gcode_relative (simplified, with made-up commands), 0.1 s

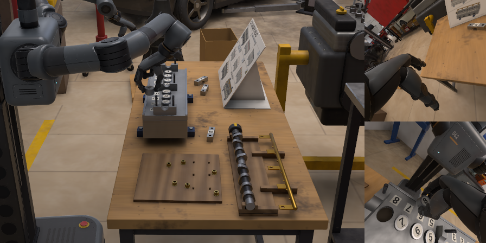R 458 -67 170, 0 0 -100, -100 9 1, 27, tips 17 25 123, 26 70 125, 6 69 123, -13 41 59. L 380 539 144, -1 0 -100, -83 -56 1, 96, tips 17 13 122, 29 -106 123, 6 -107 125, -18 -107 121. Base. Camera 415 -1727 865, 9 89 -45, 100 -10 0

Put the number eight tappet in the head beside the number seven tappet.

T1 G91 G1 X-11.7 Y-10.0 Z19.7 A0.0 B0.0 C0.0 S13.0
